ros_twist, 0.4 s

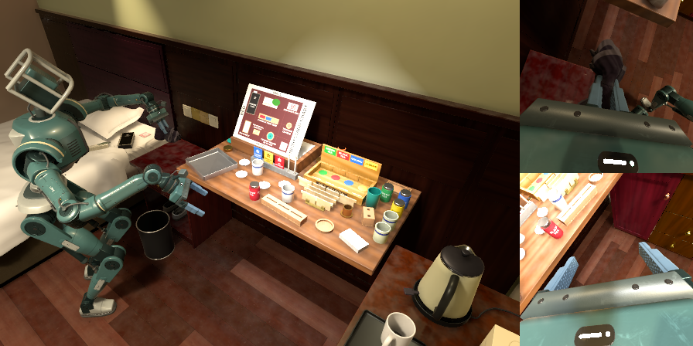R 649 -485 437, 75 -14 -64, -18 -98 1, 110. L 503 290 357, 40 -41 -82, -71 -71 1, 14. Base. Camera 647 -1463 1239, 18 80 -57, 98 -22 0

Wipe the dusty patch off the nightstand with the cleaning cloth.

right_twist: {linear: {x: 0.000, y: 0.000, z: 0.000}, angular: {x: 0.00, y: 0.00, z: 0.00}}
right_gripper: {position: 0.110}
left_twist: {linear: {x: 0.000, y: 0.000, z: 0.000}, angular: {x: 0.00, y: 0.00, z: 0.00}}
left_gripper: {position: 0.007}
cmd_vel: {linear: {x: 0.036, y: -0.049}, angular: {z: -0.118}}
